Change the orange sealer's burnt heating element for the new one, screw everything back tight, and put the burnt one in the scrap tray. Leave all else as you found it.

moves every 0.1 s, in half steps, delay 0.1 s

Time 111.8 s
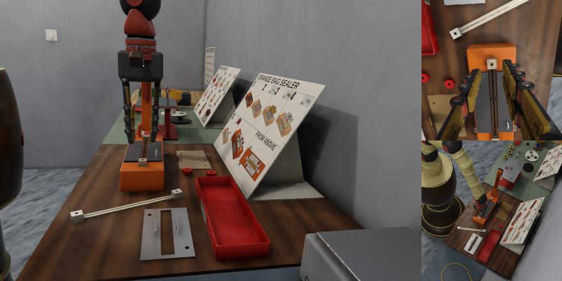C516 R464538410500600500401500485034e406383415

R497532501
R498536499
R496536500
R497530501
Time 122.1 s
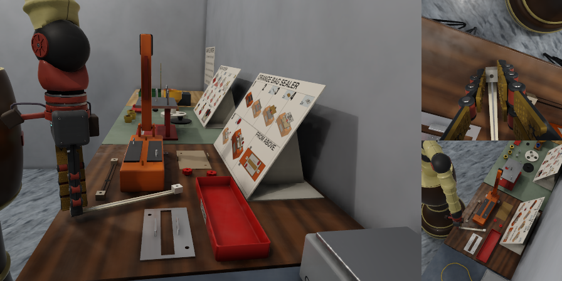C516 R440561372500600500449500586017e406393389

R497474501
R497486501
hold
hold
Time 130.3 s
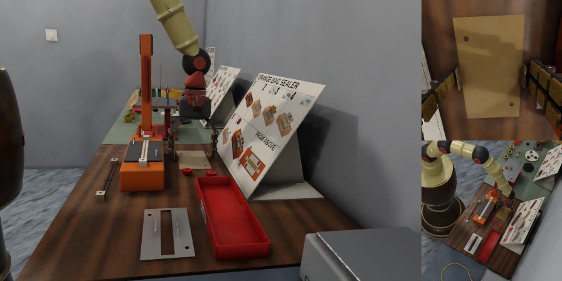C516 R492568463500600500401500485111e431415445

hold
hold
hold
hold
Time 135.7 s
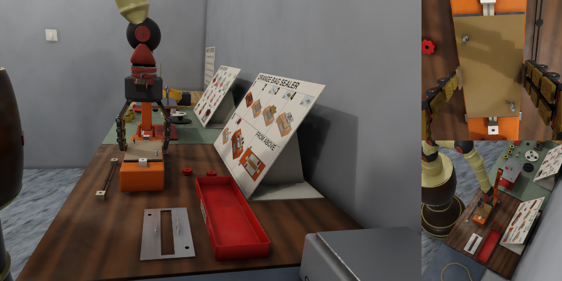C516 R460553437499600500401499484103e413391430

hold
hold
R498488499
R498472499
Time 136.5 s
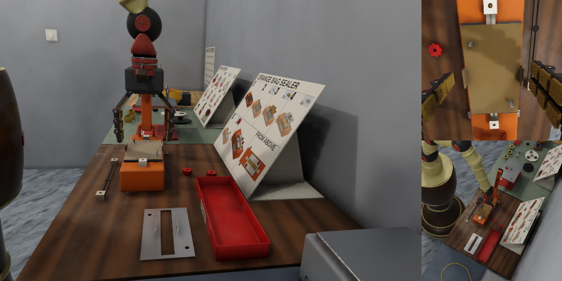C516 R462546430499600500401499484111e410387424

R532496399
R532498399498500499460
R532498401498500499460
R530498400498500499465
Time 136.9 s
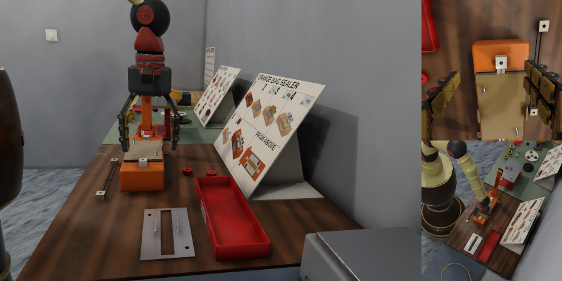C516 R469546408499600501401499484088e413389411

R530496398
R530496400
R532498401
R532498399
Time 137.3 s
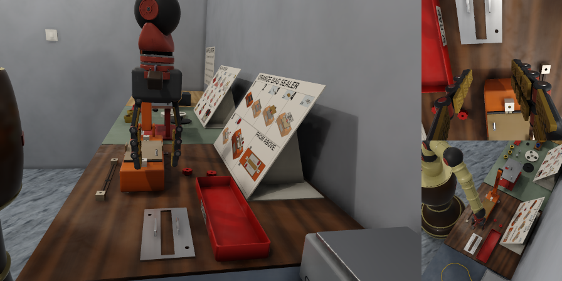C516 R476546389499600501401499484057e416392402

R527506405
R524522419
R517534442
R507536473497500497500
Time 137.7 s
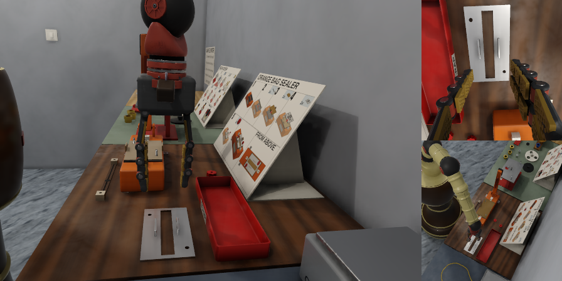C516 R483549367499600501401499484058e421402389

R500526494
hold
hold
hold
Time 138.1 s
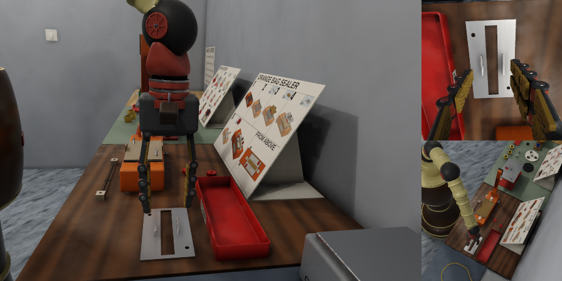C516 R484554365500600500401500484058e421404389

R497498501
R497506501
R497520501500502500500
R496530499
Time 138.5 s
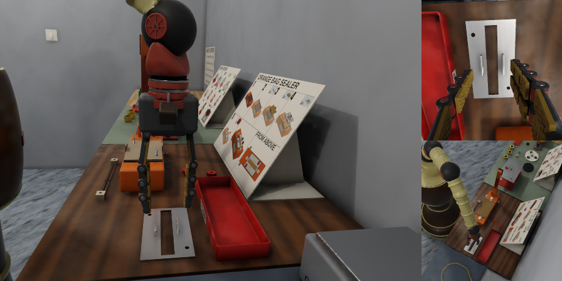C516 R484555365500600500401500484058e422404389

R496534499
R496532500
R497526501
R499516502
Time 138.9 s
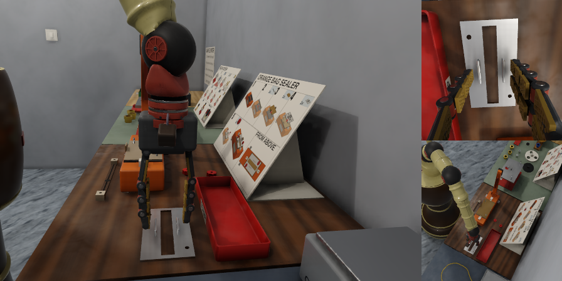C516 R484563365500600500401500485058e425410387

R497506501
hold
R497496501500500500479
R497496501
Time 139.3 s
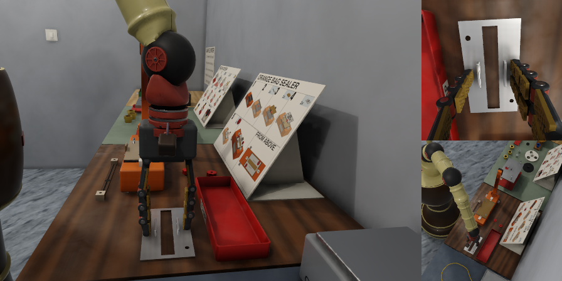C516 R484565365500600500401500485058e425412387

hold
hold
hold
hold
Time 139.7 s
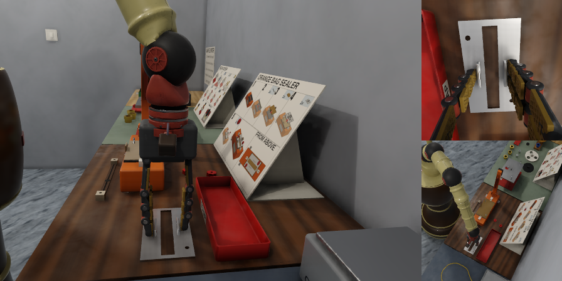C516 R484565365500600500401500485044e425412387

hold
hold
hold
R497486501500500500504
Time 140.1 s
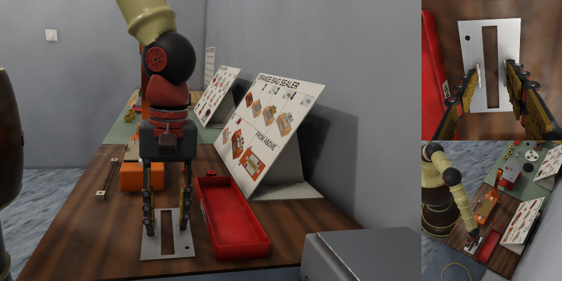C516 R484565365500600500401500485043e425412387

R497476501
R498462499
R498456499
R500460500
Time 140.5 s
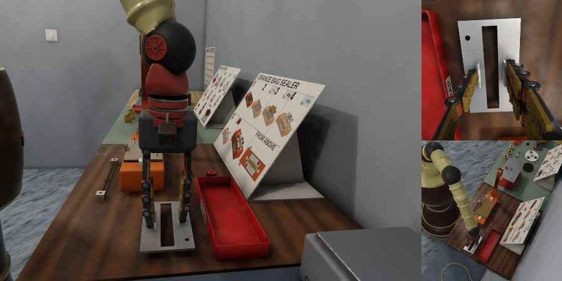C516 R484559365500600500401500485043e423407388

R497472501
R497486501500500500500
hold
hold
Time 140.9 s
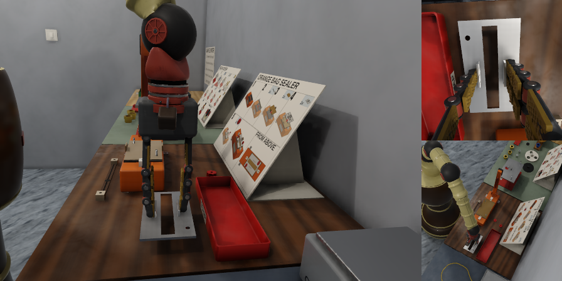C516 R484556365500600500401500485043e422405388

hold
R497478501
R497458503
R494434510
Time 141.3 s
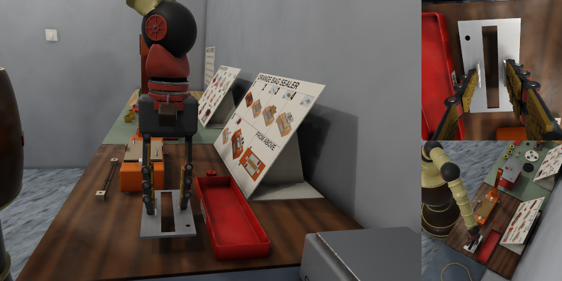C516 R484552365500600500401500485043e421402389

R488426525
R480444555
R471472583
R467492597
